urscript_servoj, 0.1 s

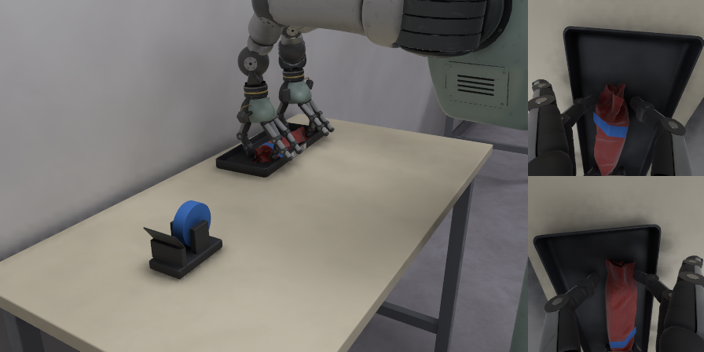R joints 95 12 -127 52 -66 27 -58, 661 -196 28, -6 -3 -100, -98 -20 6, 48, tips 0 -32 145, 23 97 134, 0 33 147, -23 100 131. L joints 93 -6 -122 48 -68 26 -20, 623 2 28, -6 -1 -100, 98 21 -7, 46, tips 0 31 146, 23 -94 136, 0 -33 147, -23 -97 134. Torso joints 711. Base. Camera -249 965 510, 61 -69 -39, -75 -66 -2
servoj([1.6585, 0.2007, -2.2233, 0.9126, -1.1593, 0.4634, -1.0118]) # right
rq_move(159) # right
set_thumb([0.000, -0.032, 0.145]) # right
set_index([0.023, 0.097, 0.134]) # right
set_middle([0.000, 0.033, 0.147]) # right
set_ring([-0.023, 0.100, 0.131]) # right
servoj([1.6193, -0.1107, -2.1268, 0.8438, -1.1845, 0.4584, -0.3430]) # left
rq_move(162) # left
set_thumb([0.000, 0.031, 0.146]) # left
set_index([0.023, -0.094, 0.136]) # left
set_middle([0.000, -0.033, 0.147]) # left
set_ring([-0.023, -0.097, 0.134]) # left
set_torso([0.711])
set_base([0.000, 0.000, 0.0000])

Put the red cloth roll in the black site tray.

rq_move(131) # right
set_thumb([0.000, -0.040, 0.145]) # right
set_index([0.023, 0.105, 0.127]) # right
set_middle([0.000, 0.038, 0.147]) # right
set_ring([-0.023, 0.103, 0.129]) # right
rq_move(132) # left
set_thumb([0.000, 0.041, 0.145]) # left
set_index([0.023, -0.099, 0.132]) # left
set_middle([0.000, -0.038, 0.147]) # left
set_ring([-0.023, -0.102, 0.129]) # left
